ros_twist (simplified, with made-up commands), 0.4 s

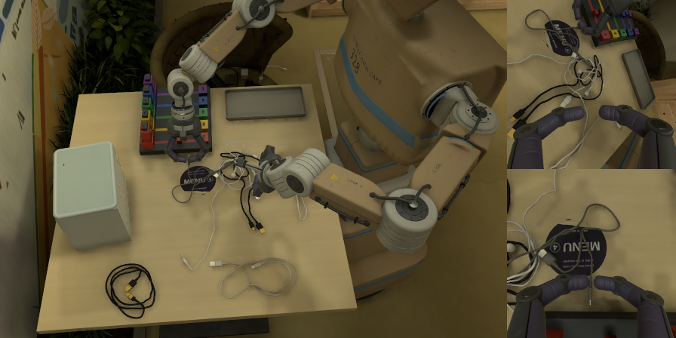R 581 -68 24, 11 39 -91, 96 -29 0, 5, tips 0 -11 129, 0 10 129. L 429 91 132, 1 -64 -76, -53 -65 54, 17, tips 0 17 130, 0 -16 130. Base. Camera 685 730 1124, -20 -53 -82, -94 34 1

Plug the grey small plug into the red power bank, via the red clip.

right_twist: {linear: {x: -0.002, y: 0.000, z: -0.052}, angular: {x: 0.00, y: 0.00, z: -0.02}}
right_gripper: {position: 0.009}
right_thumb: {thumb_x: 0.000, thumb_y: -0.002, thumb_z: 0.003}
right_index: {index_x: 0.000, index_y: 0.004, index_z: 0.003}
left_twist: {linear: {x: 0.000, y: 0.000, z: 0.000}, angular: {x: 0.00, y: 0.00, z: 0.00}}
left_gripper: {position: 0.017}
left_thumb: {thumb_x: 0.000, thumb_y: 0.000, thumb_z: 0.000}
left_index: {index_x: 0.000, index_y: 0.000, index_z: 0.000}
cmd_vel: {linear: {x: 0.000, y: 0.000}, angular: {z: 0.000}}
